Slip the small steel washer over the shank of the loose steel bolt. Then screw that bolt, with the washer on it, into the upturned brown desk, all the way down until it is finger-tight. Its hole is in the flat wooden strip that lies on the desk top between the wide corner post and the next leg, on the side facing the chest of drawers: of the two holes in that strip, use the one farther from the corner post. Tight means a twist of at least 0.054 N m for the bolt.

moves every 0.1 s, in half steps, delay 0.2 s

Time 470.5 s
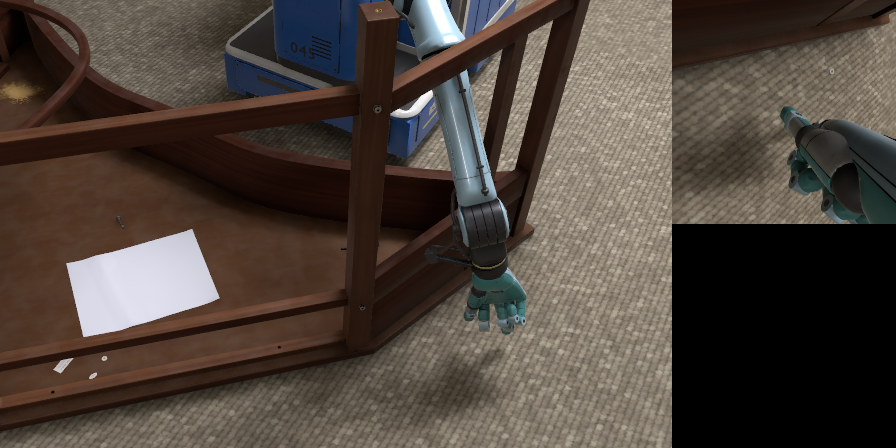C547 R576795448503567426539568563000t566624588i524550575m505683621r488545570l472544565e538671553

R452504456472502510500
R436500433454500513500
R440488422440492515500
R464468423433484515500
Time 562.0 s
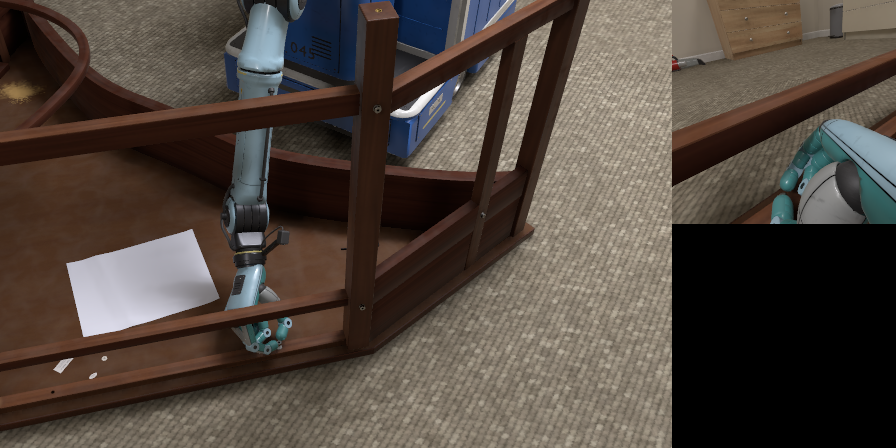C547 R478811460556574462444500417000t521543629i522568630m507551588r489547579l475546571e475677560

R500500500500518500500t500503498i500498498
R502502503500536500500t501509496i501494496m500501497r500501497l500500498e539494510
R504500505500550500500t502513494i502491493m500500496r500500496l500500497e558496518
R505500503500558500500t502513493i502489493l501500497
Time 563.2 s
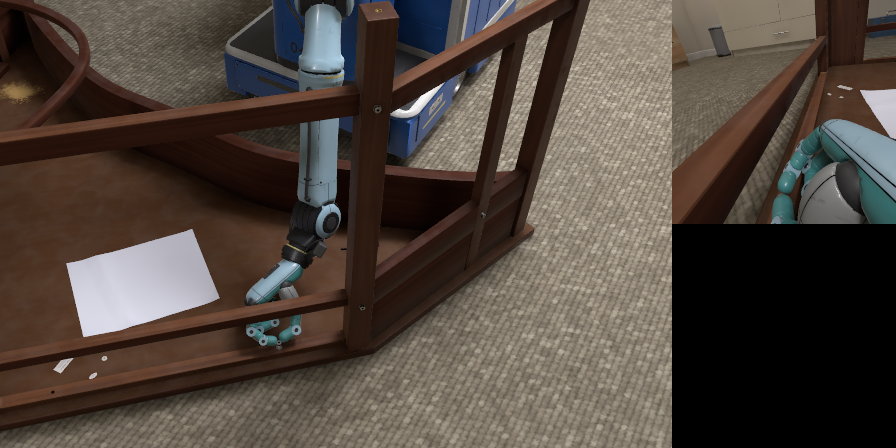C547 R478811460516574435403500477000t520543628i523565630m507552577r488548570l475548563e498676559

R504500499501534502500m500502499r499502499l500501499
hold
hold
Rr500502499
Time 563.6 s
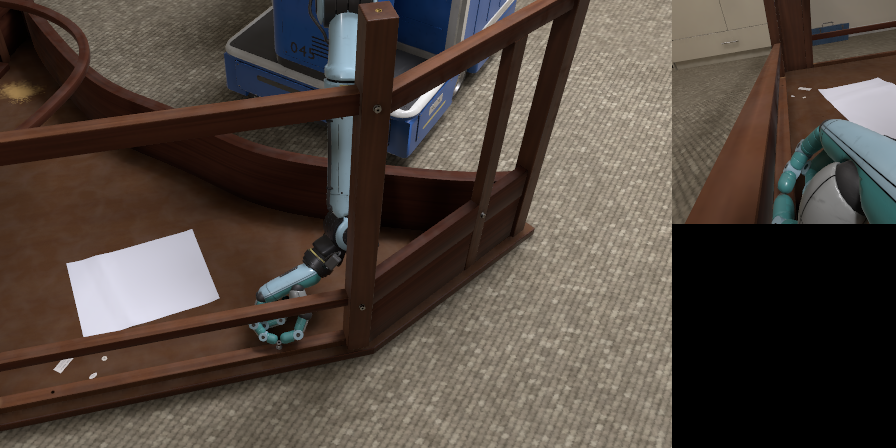C547 R478811460497574433400500505000t520543628i523565631m508554575r488549567l474549561e507678556

hold
Rt502511495i501490494r500501499
Rt501504498i500496498r500499500
R499502498500496500500t500499500i500501500
R498502497500476500500
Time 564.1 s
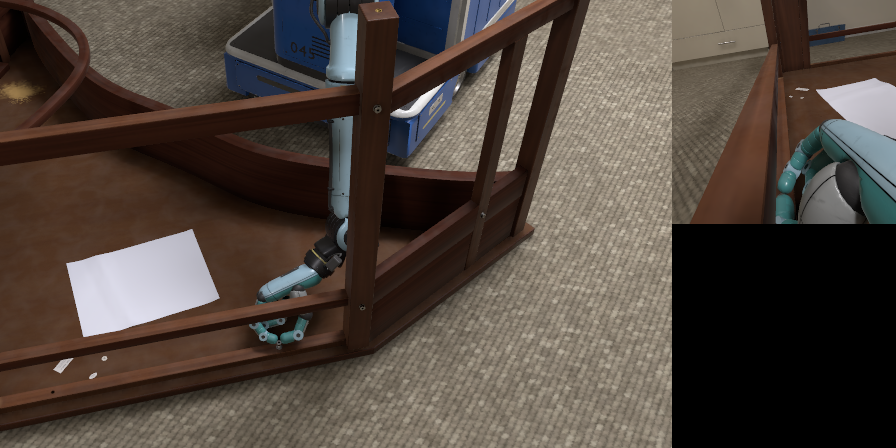C547 R478811460496574433400500506000t520543628i523565631m508554575r488551567l474549561e508679556

R495500497500452500500t500499500e455488523
R492498496500436500500t500498500i500503500m500500501r500499501l500499501e435488534
R493500501499432498500t500496500i499506500m500499504r500499502l500498502e430492541
R494500499499436498500l500499502e432500539
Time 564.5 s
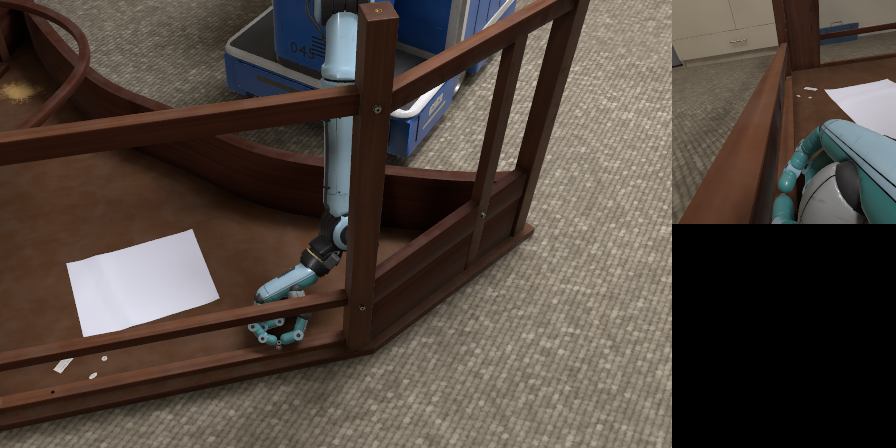C547 R478812460503574433400500495000t520542628i523566631m508554575r488550567l474549561e505678557

R496500501499440498500m500499505r500498503l501500502
R496498498499442498500t501501500m500499506r500497504l501500502
R494500499500442500500t501502500i499500499m500499506r500499507l501499506e435508521
R494500499500440500500m500499506l500499504e433506505
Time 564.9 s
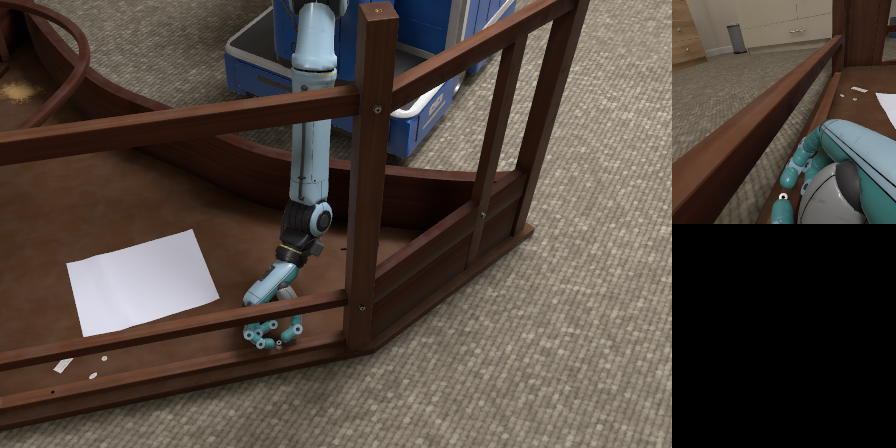C547 R478812459527574439409499459006t520539628i522571631m508553579r488549570l474548563e494677563

R494500499502440499500r500501504l500500504e430504492
R496500498500440497500r500500502l500500502
R496500498500450497500m500501501r500500502
R497500502500468497500l501500502
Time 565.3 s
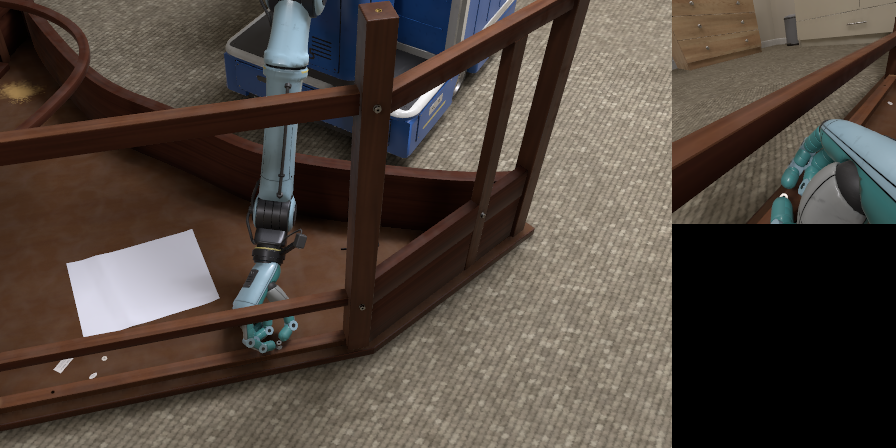C547 R478812459545575451427499431003t521540628i521572630m508551587r488548576l474547568e484679565

hold
Rl501499501
R500500500
hold
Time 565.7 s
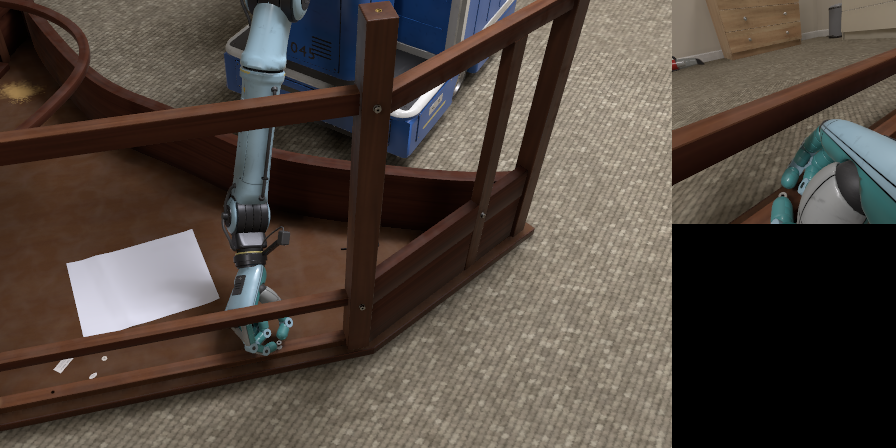C547 R478812460556574463444500417003t521541628i521572630m508552588r488548578l475547571e476680564

Rt500501500i500498500
Rt500505500i501495500
hold
R500500500t500504500i501495500
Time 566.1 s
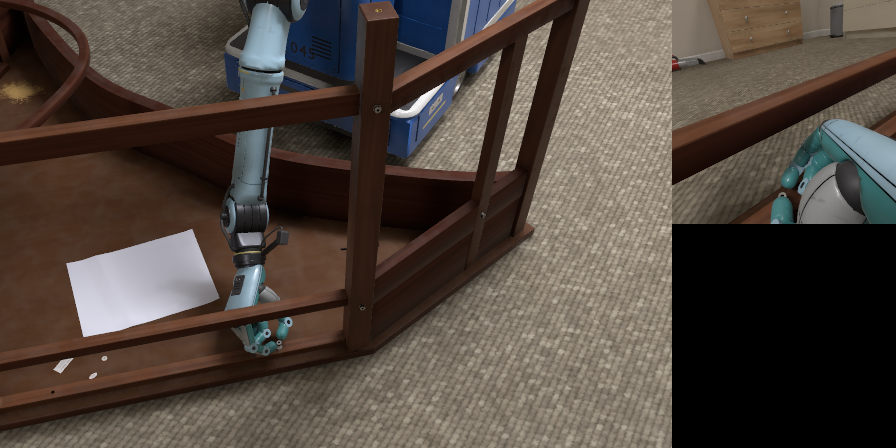C547 R478812460556574463444500417003t521541628i521571630m508552588r488548578l475546571e476680564

R499500498500502500500t500499500i500495500
Ri500495500
R500500500500504500500t501505497i501497497r500500499l500500499
R502500503500518500500t502511494i502494495m500500496r500500497l500500497
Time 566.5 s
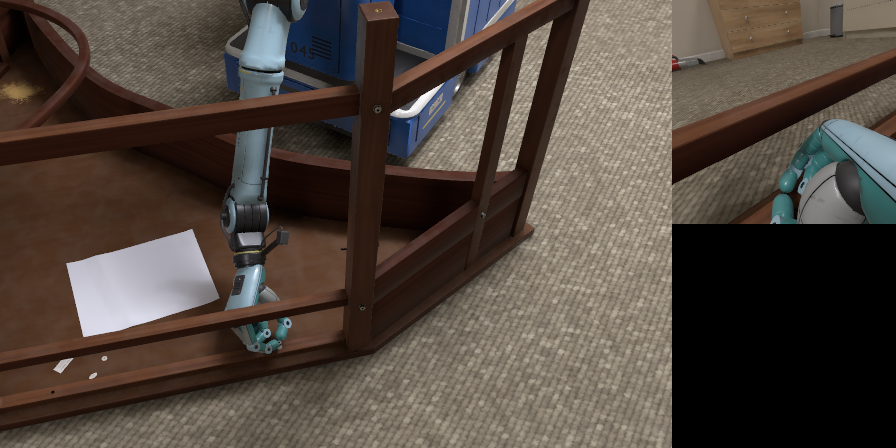C547 R478812460556574463444500417000t520543629i522566630m508552588r488548578l475546571e476680564

R502500503500536500500t502515492i502490493r500500496l501500497
R502498503500550500500t502513493m500500496l501501497
R504498502500556500500t502513493m500500496r500500497l501501497e563490506
R504498502501558502500m500500496r500500497l500501497e565488492
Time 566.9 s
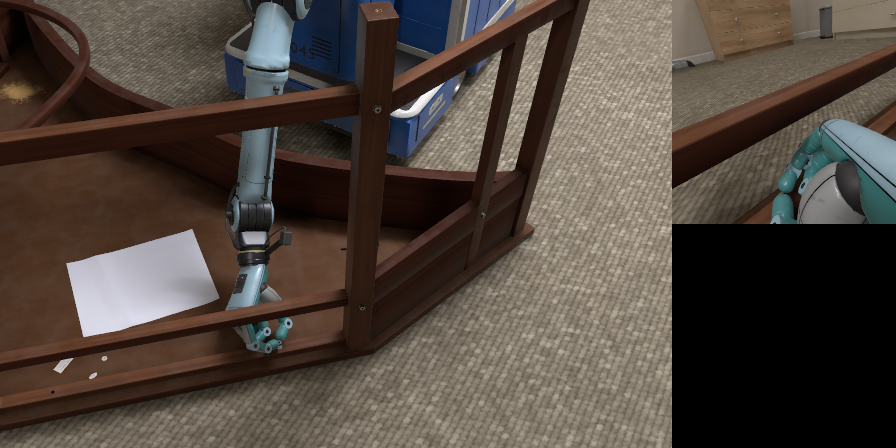C547 R478812460553574458437500422000t520543628i523566630m508552585r488547576l475546568e479679564

R506498501501560502500m500500496r500500497l500500497e568486479
R506498501501562502500t502514493m500500496r500501497l500500497
R506498501500566503500r500501497l500501497
R506498501500568503500m500500497r500501497
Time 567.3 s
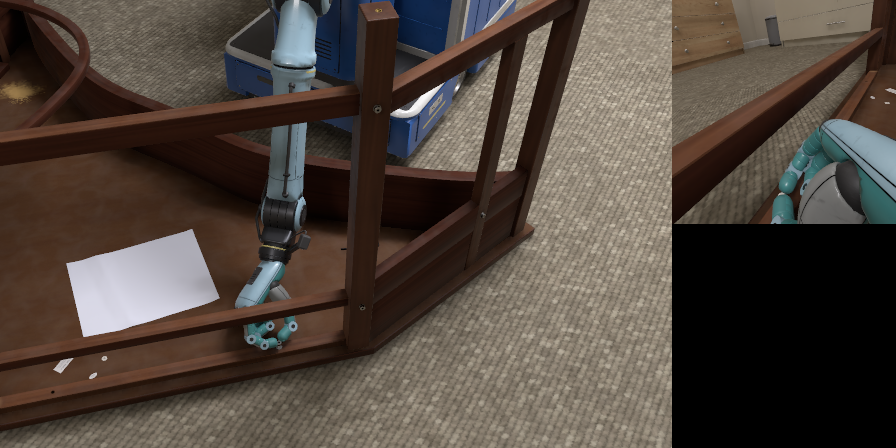C547 R478812460536574443415501447000t520543628i522565630m508552580r489547572l475547565e489677564

R506500501501568502500
R506498501501566502500m500501498r499501498l500501499
R504500499501554502500
R504500499501534502500
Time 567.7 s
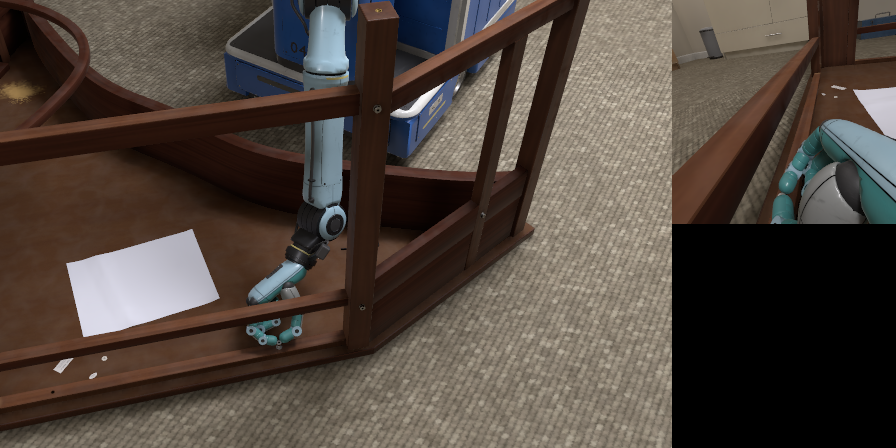C547 R478812460512574434402500482000t520543629i522565630m508552576r489548568l475548562e501677559

R502500499r500502499l500501499
hold
R499500498500502500500
hold
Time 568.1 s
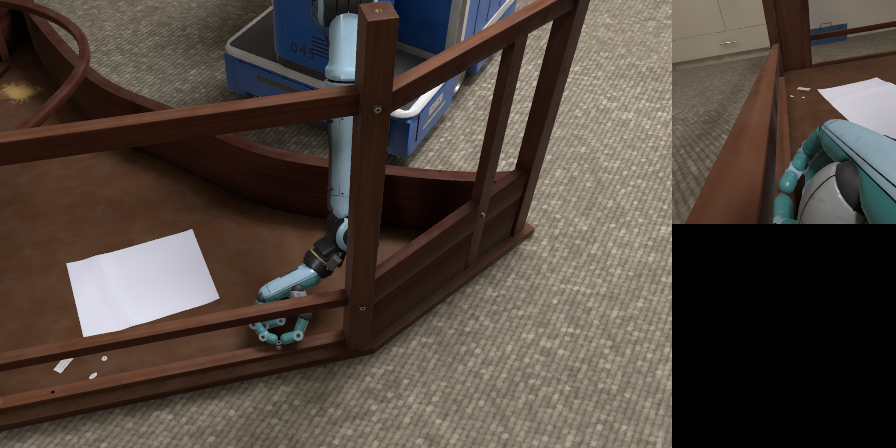C547 R478812460496574433400500506000t520543629i522565630m508553575r488550567l474549561e508679557

hold
Rt502511494i502491494
R499500498500494500500t501504498i501496498
R495500497500474500500t500499500i500501500e476492512
R493498495500450500500e452486523
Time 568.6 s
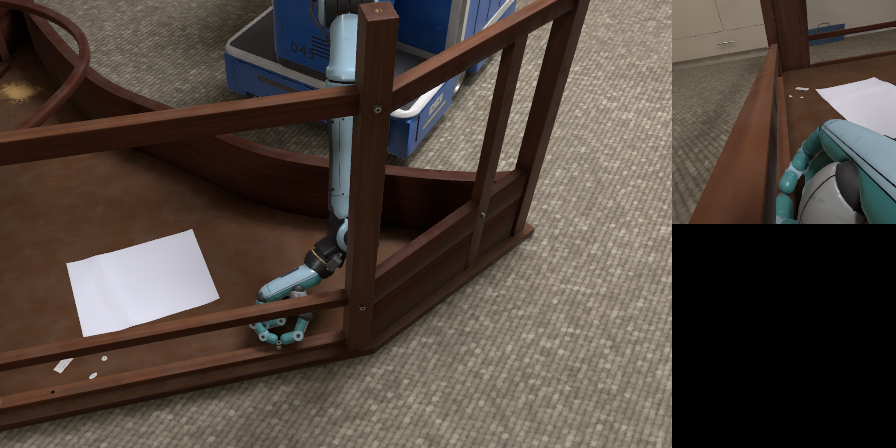C547 R478812460496574433400500507000t520543629i522565630m508553575r488551567l474550560e508679557

R492498496500434500500t500499500
R494500499500432500500t500499500i500502500
R496502501499436498500t500497500i499503500
R496500501499440498500i499505500m500499502r500499502l500499502
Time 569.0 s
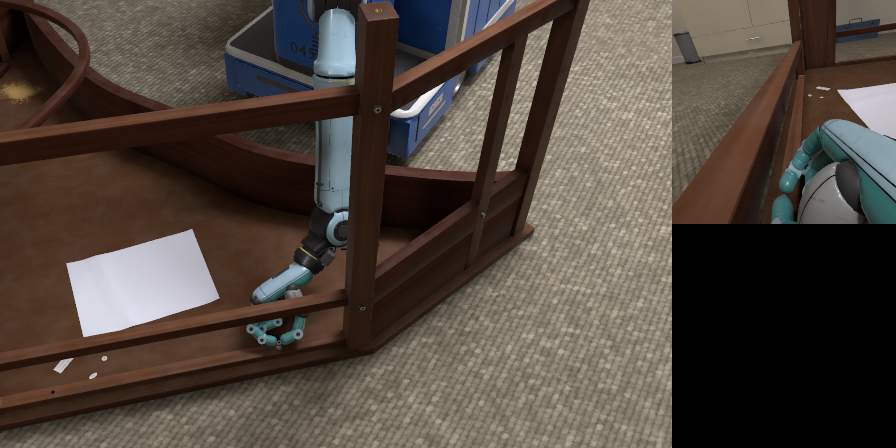C547 R478811459510574434401500484000t520542629i522566630m508553575r488551567l474550560e502678559

R494500499499442498500t500499500m500499506r500497504e435510531
R493500498500442500500m500499507r500498507l501498506e433502510
R493500498500440500500t501501499m499500507r500499505l501499503e430496489
R496500498502440499500m499500503l501498506e428498481
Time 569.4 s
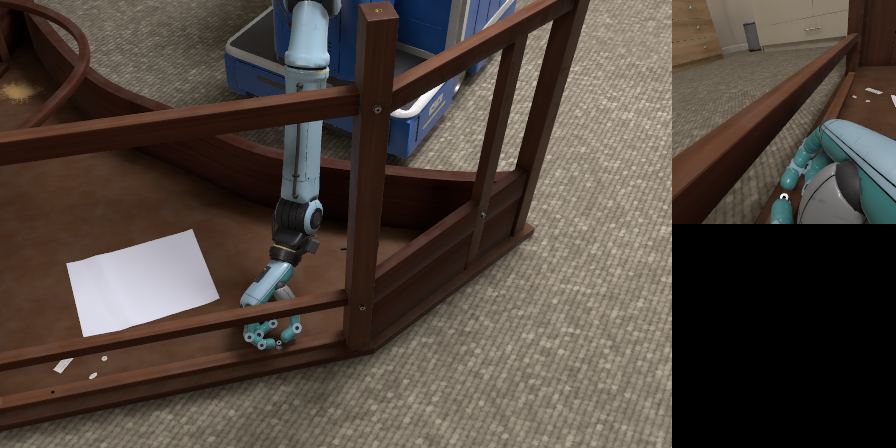C547 R478811459533574441413499451004t520539629i521571630m508552577r488549569l474549562e491679566

R496500498500440497500m500500503r500500502l501499505
R497500500500452497500t500501500m500500503r500500502
Rr500500502l500500502
Rm500500503r500500502
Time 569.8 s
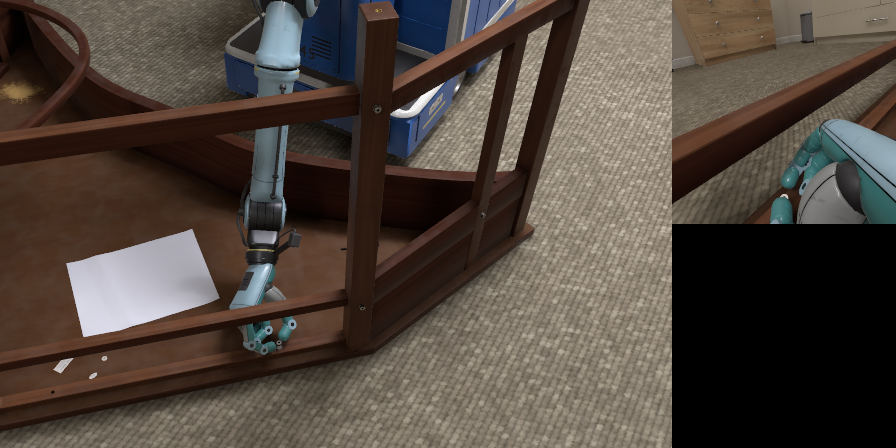C547 R479811459550575456434499425004t521540628i521572630m507552584r488548574l475547568e480679564

R498498501500496500500r500500502l500500501
Rm500500502r500500502
Rr500500502
Rt500502500i500498500
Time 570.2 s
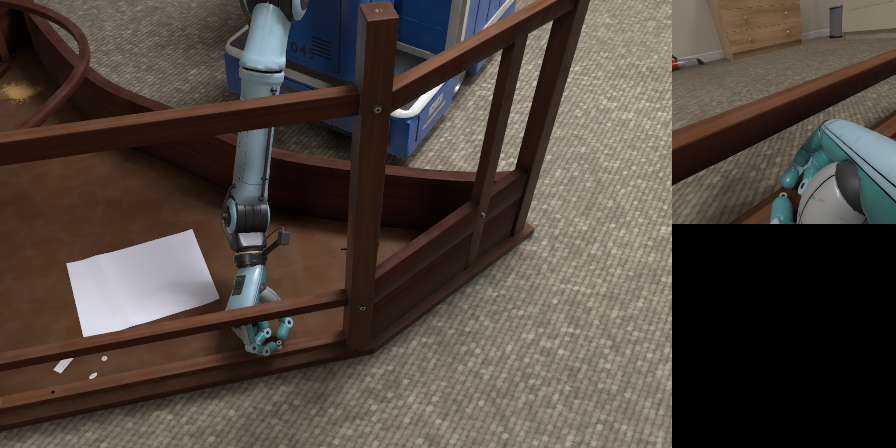C547 R479812460556574463444500417003t521541628i521572630m508551587r488548577l474547571e476679563

R500500500t500505500i501495500
Ri501495500
R500500500500502500500t499500500i501494500
Rt500498500i500495500
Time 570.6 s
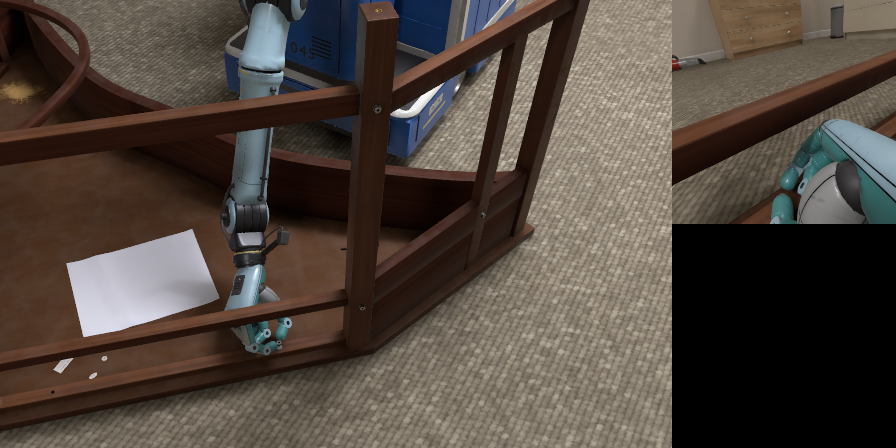C547 R478812460556574463445500417000t521543628i522569630m508551588r488548579l474547571e476679563

Rt500500499i500497499
R500500500500506500500t501504498i501497497m500500499r500500499l500500499
R501500502500520500500t501509496i501493495m500500497r500500496l501500497
R502500503500536500500t501513494i502489493m500500496
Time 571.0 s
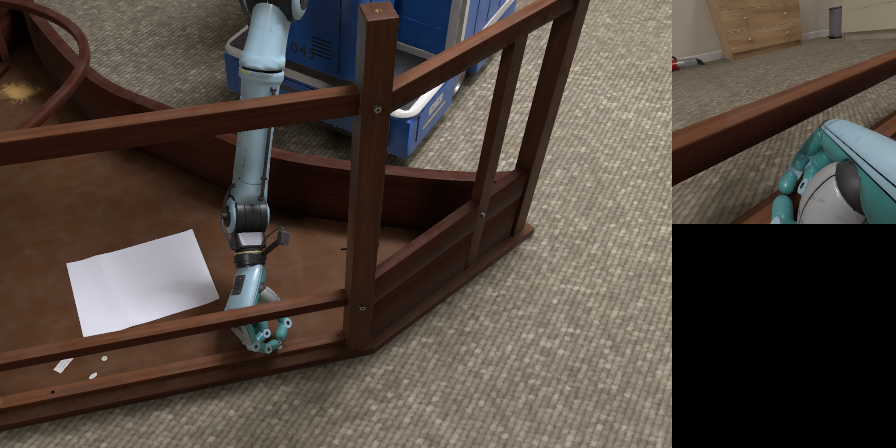C547 R478812460555574462444500417000t520542628i522565630m508551588r488548579l474547571e476679563

R502500503500550500500m500500496r500500496l501501497
R505500503500556500500t502514493m500500496r500500497l501501497
R505500503500558500500m500500496r500500497e564488490
R505500503500560500500m500500496r500500497l500500497
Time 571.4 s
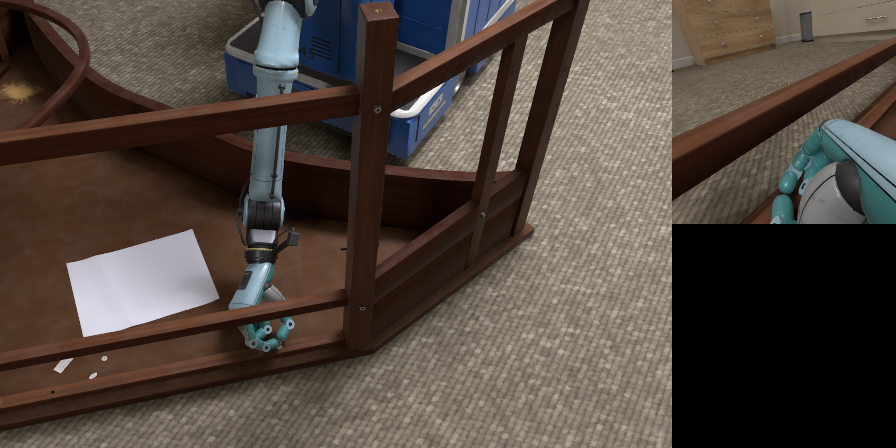C547 R478811460547574452428500430000t521543628i522565630m508552584r489548574l475547567e481678564

R505500503500562500500m500500496r500501497l500500497
R506500501501566502500m500500496r500501497
R506500501501570502500m500500497r499501497l500501497
R506500501501570502500m500501498
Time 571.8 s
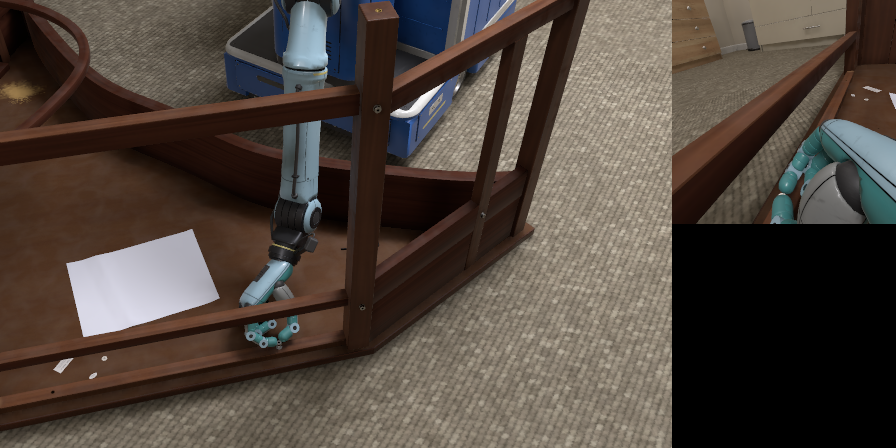C547 R478811460528574438409501459000t521543629i522565630m508552578r489548570l475548563e492676562

R506500501501566502500
R506500501501552502500m500502498r500502499l500501499
hold
hold
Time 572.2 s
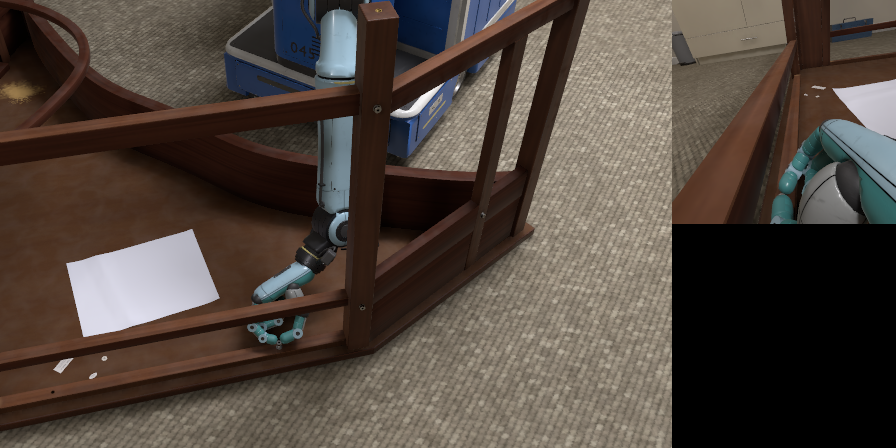C547 R478812460502574433400500497000t521543629i522565630m508553576r488549568l474549561e504677557

hold
R499500498500502500500
hold
hold
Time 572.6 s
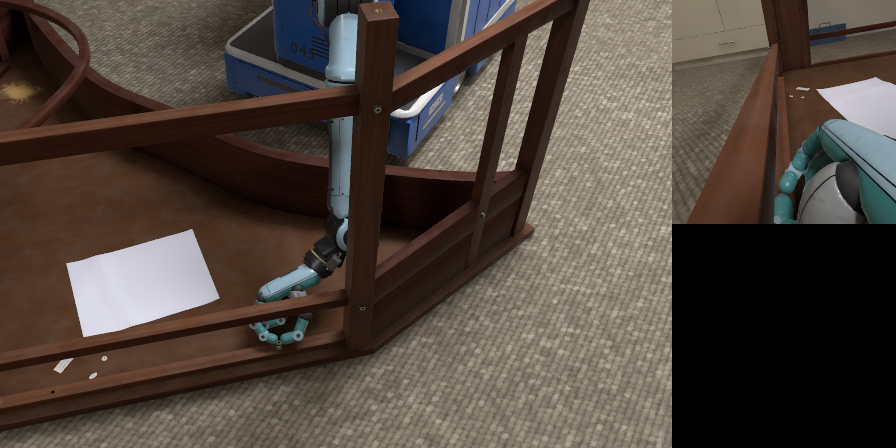C547 R478812460496574433400500506000t521543629i522565630m508554574r488551567l474550561e508679556

Rt501511494i502492495r500501499
R499500498500494500500t500504498i500497498r500500499
R496500498500474500500t500499500i500501500r500499500e475492510
R493500495500450500500e452486523
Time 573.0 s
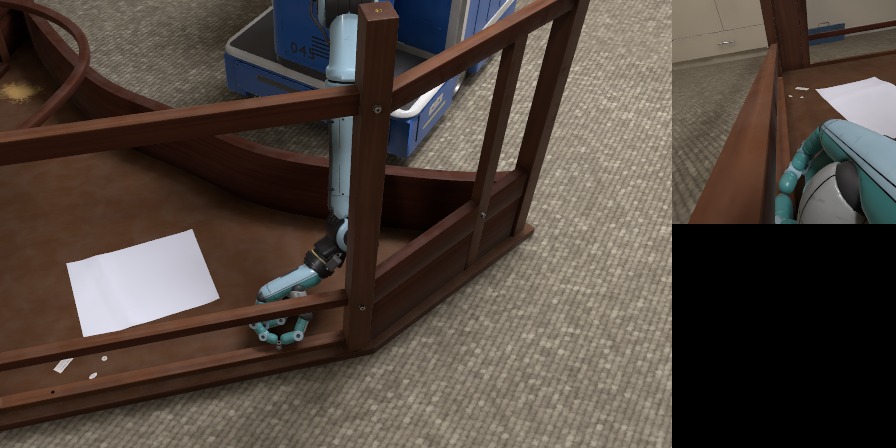C547 R478812460496574433400500506000t521543629i522565630m508554574r488551567l474550561e508679556

R492500496500434500500t500498500i500501500
R494500499500432500500i499502500r500501500
R494500502500436500500t500497500i499503500
R496500501500440500500i499505500m500499503r500499502l500499502
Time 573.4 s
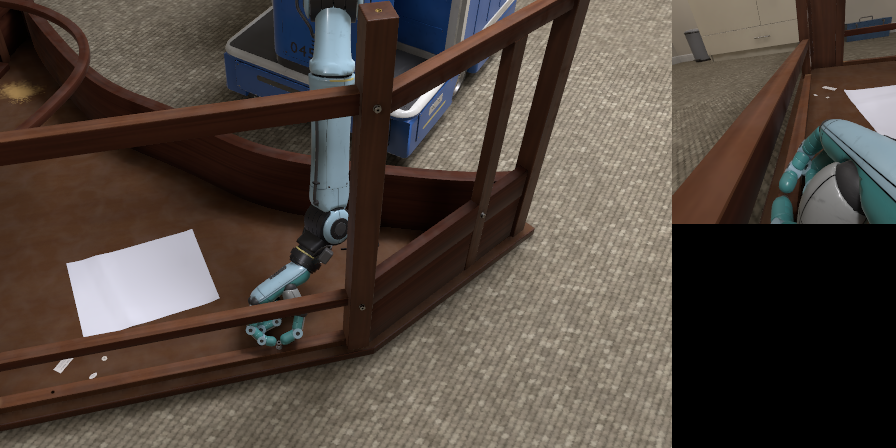C547 R478811459514574434402500479001t520541629i522566630m508554574r488550567l474550560e502677559

R494500499499442498500t500499500m500499507r500498505l500498504
R494500499499442498500t500501500i500502500r500499504e434510520
R494502499500440497500t500502499m500500507r500499507l501498506e431506504
R494502499502440499500m499501504e431504491
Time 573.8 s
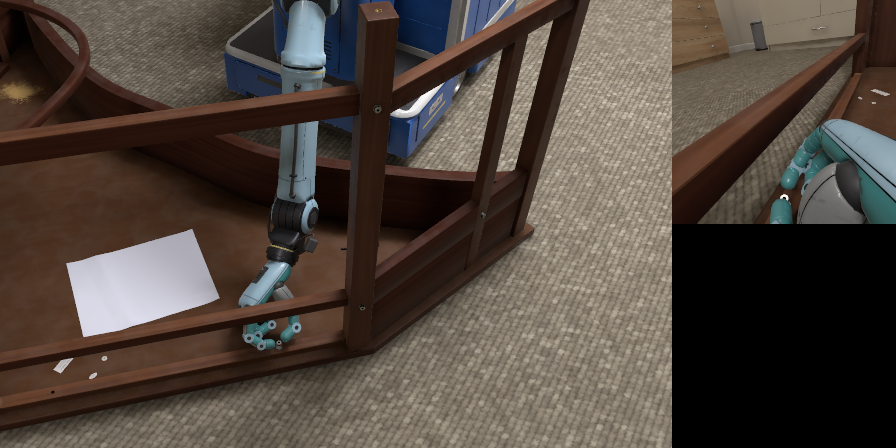C547 R478811459535574443415499447005t520539629i521571630m508553579r489549570l474548563e491678565

R496502498502440499500m499500503r500499505l500500504
R496500501500452500500m500500503l500500502
Rr500500502l501500502
Rm500500502
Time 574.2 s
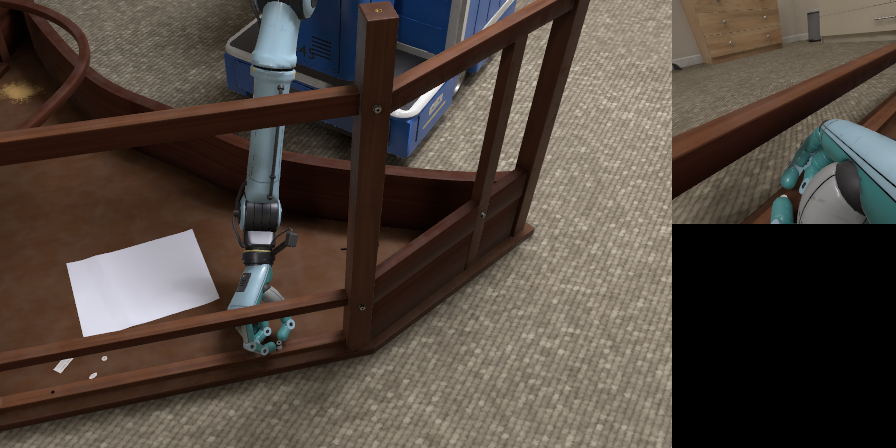C547 R478812459552575458437499422004t520540628i522571630m507553584r489548577l474547569e480679565

R500498500500496497500m500500502
R500500500m500499502
hold
hold
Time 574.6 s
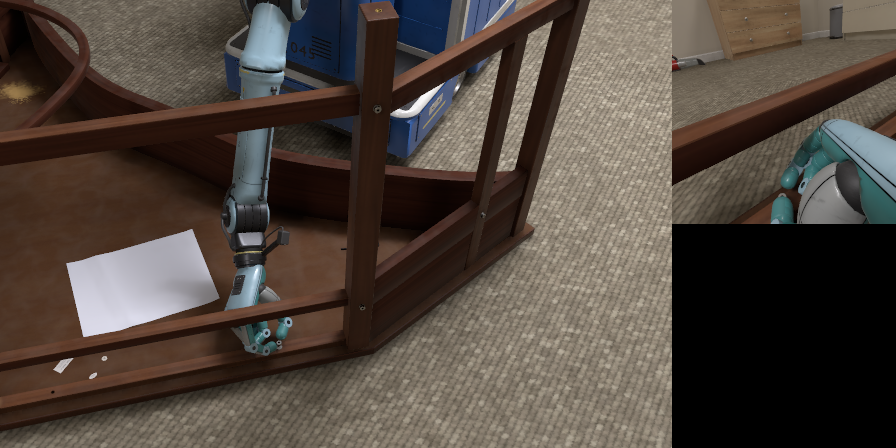C547 R478812460556574463444500417003t520541628i522571630m508553587r489548578l475546570e476680564

Rt500502500i500498500
Rt500504500i500495500
R500500500500502500500t500504500i500495500
Rt500504501i501495500
Rt500498500i501495500
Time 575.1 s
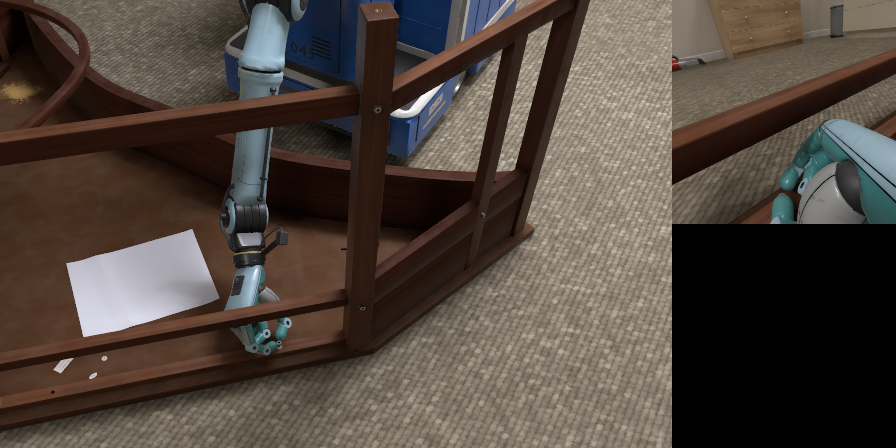C547 R478812460556574463445500417000t520543628i522568630m508552588r489548578l475546570e476680563

R500498500500504500500t500500499i500499499
R501500502500518500500t501505497i501496497m500500499r499500499l500500499
R502500503500536500500t501510495i501492494m500500496r500500496l500500497
R504500505500548500500t502513494i502489494
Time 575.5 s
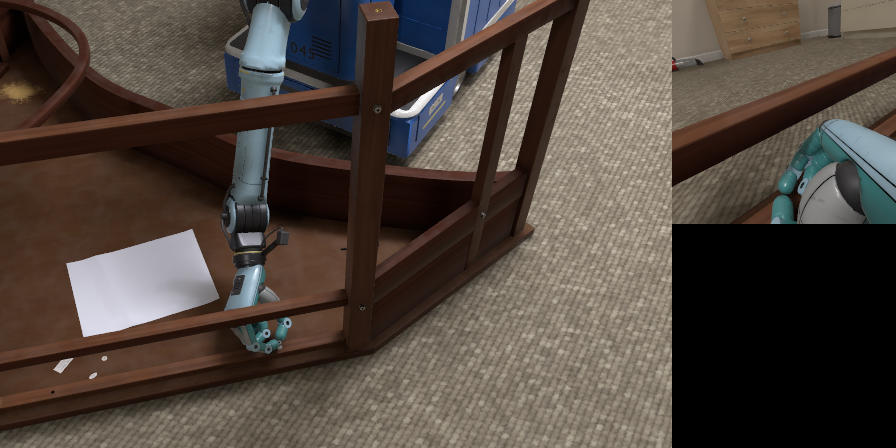C547 R478812460555574462443500418000t520542628i522565630m508552588r489548578l475546570e476680564

R505500503500554500500m500500496r500500496l501501497e562492507
R505500503501558502500i502488493m500500496r500500497l501501497e566490493
R507500502501562502500t502513493m500500496r500500497l501501497e569488481
R507500502501564502500m500500496r500501497l500501497
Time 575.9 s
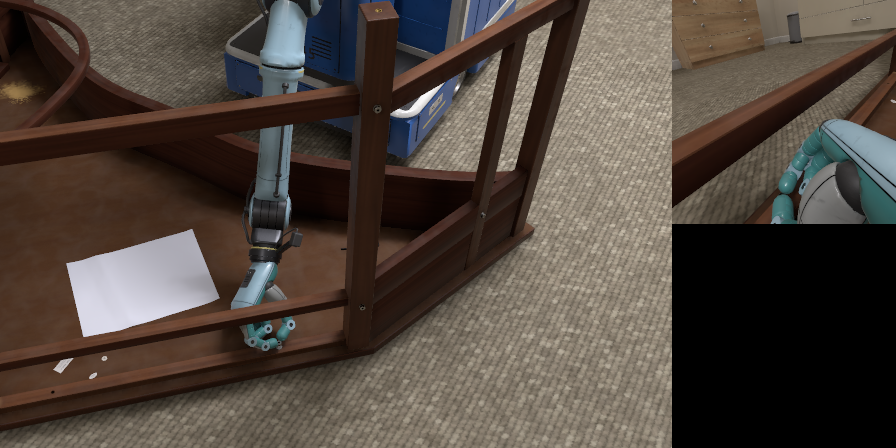C547 R478811460544574448423500436000t520543628i522565630m508552583r489548574l475547567e483679565

R507500502501566502500m500500496r500501497l500500497
R506500501501568502500m500500496r499501497l500500497
R507500499501568502500
R507500499501566502500m500501498r499501498l500501499
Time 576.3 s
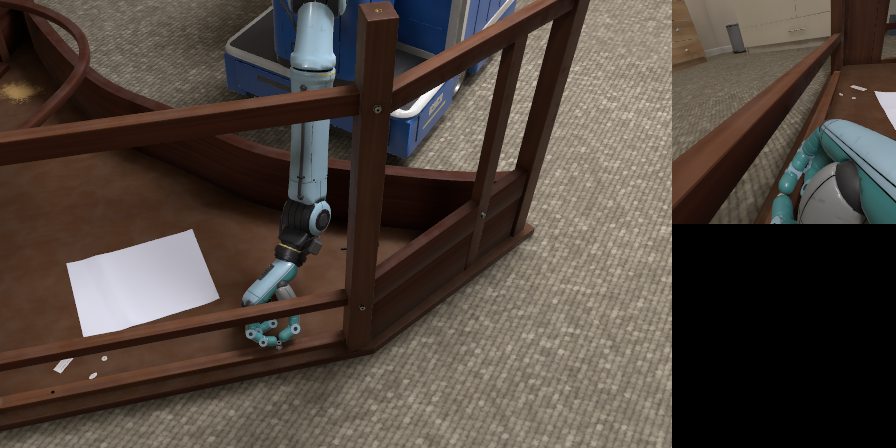C547 R478812460522574436405501468000t520543629i522564630m508552578r489549570l475548563e495677562

R507500499501554502500
R504500499501534502500
Rm500501499r500502499l500501499
hold
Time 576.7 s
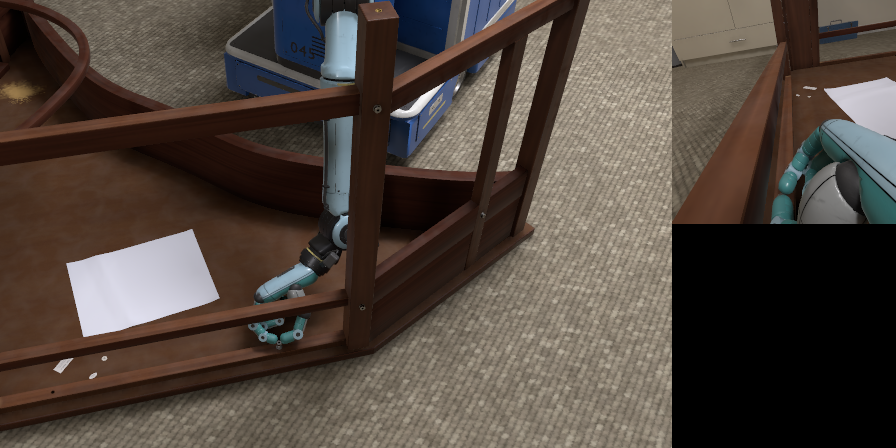C547 R478812460498574433400500503000t520543628i522564630m508553575r488550568l474549561e506678557

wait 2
Rt501508496i501494496
R499500498500496500500t500501500i500499500
R498500497500474500500t500499500i500501500e476494512
R495500497500450500500e453488525
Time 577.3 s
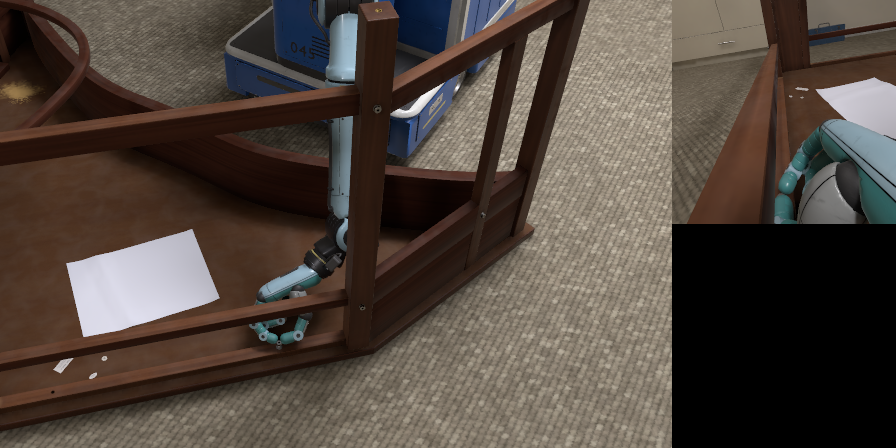C547 R478812460496574433400500506000t521543628i522564630m508554575r488551567l474550560e508679556

R492500496500434500500t500498500i500501500
R493500501500432500500t500498500i500502500
R496502501499436498500t500497500i499505500m500499503r500499502l500499502
R496500501499440498500i499505500m500499506r500500504
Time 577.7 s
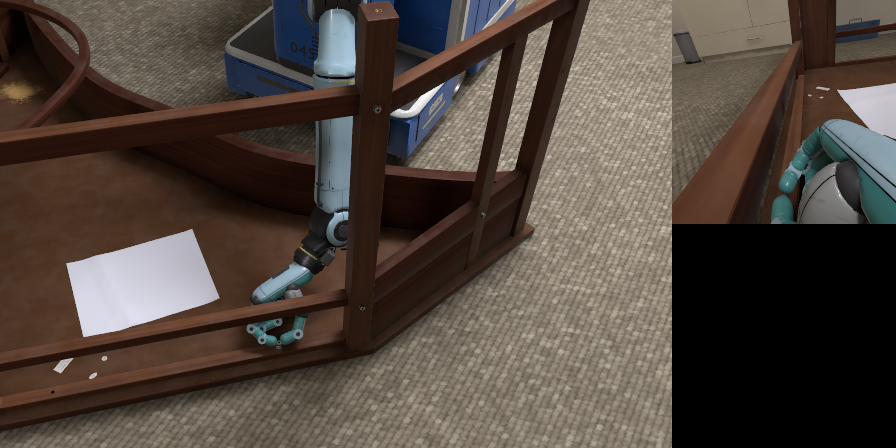C547 R478812459510574434401499485001t520541629i522565630m508554575r488551567l474550560e502678559

R494500499499442498500t500500499m500499507r500498506l501498506e437510530
R493500498500442500500t500502500m499500507r500500505l501499504e433502510
R494502499500440500500t500502500m500500503r500498507l501497504e429496488
R496502498500440497500m500500503r500498504l501498503e429498482
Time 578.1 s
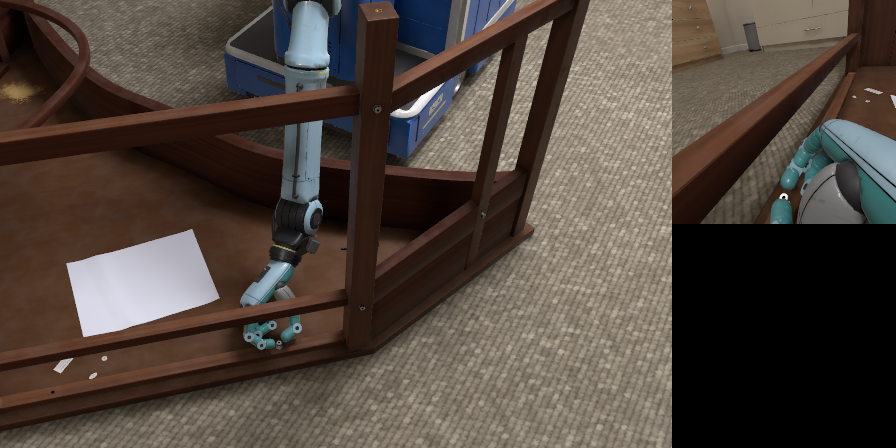C547 R478811459532574441413499451005t520539628i521571630m508553580r488550571l474548563e491679566

R496500498500440497500m500500503r500498504l501499503
R497500500500452497500
R497500502m500500503l500501502
hold
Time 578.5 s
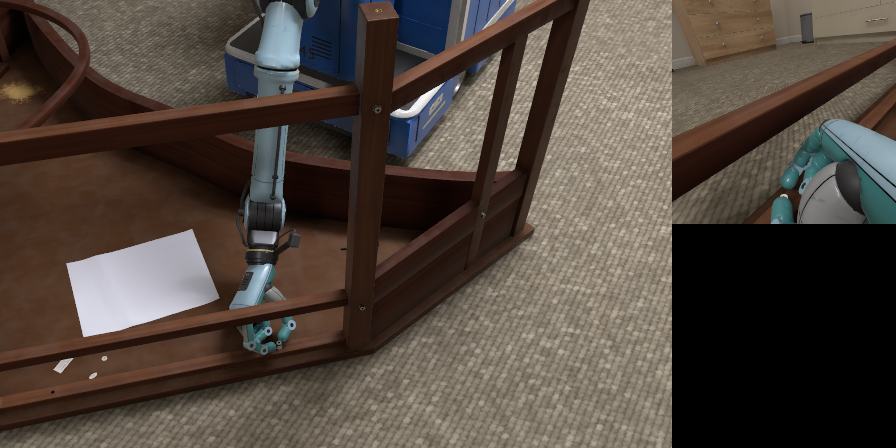C547 R478812459550574456434499425003t520541628i521571630m508552585r488548577l475545568e480679564

R498498501500496500500
Rl500500501
hold
Rt500502500i500497500
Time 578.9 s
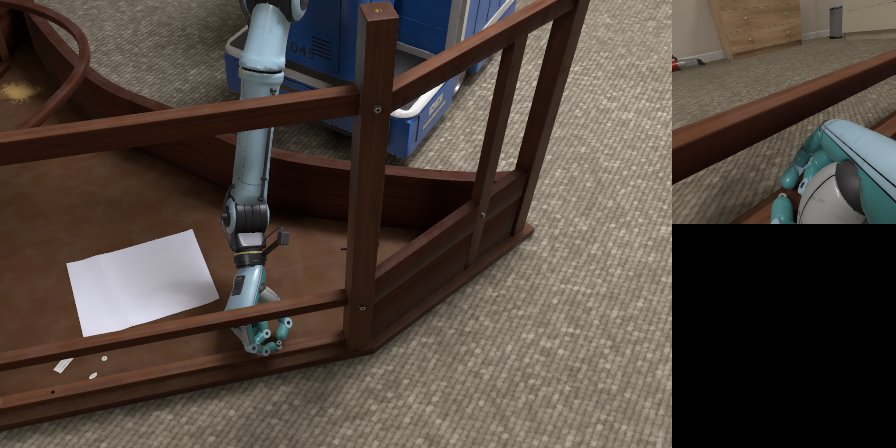C547 R478812460555574462444500417003t520541628i521571630m508552588r488548579l475546570e476679563

Rt500505500i501494500
hold
R500500500500502500500t500504500i501494500
Rt500500499i500499499
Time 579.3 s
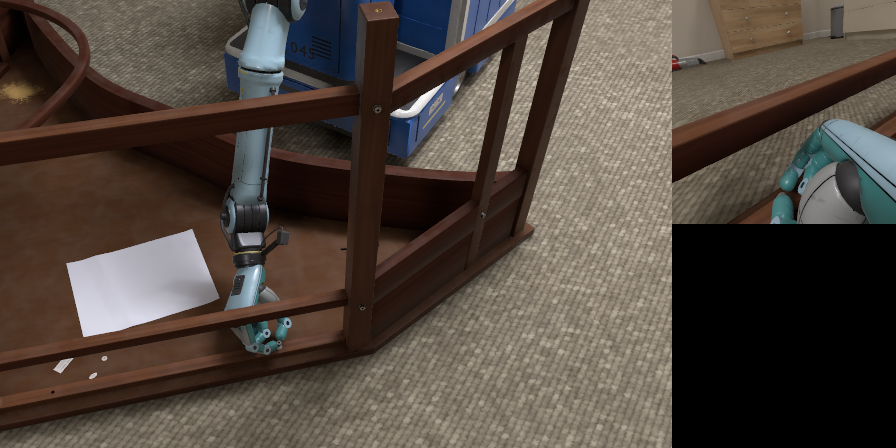C547 R478812460555574463445500417000t520543629i522567630m508552588r488548579l474546571e476679563

Rt501504497i501496497m500500499r500500499l501500499
R502500499500506500500t501509494i501492494m500500496r500500497l501501497
R501498502500522500500t502513493i502489493r500500496
R501498502500540500500m500500496r500500496l501501497
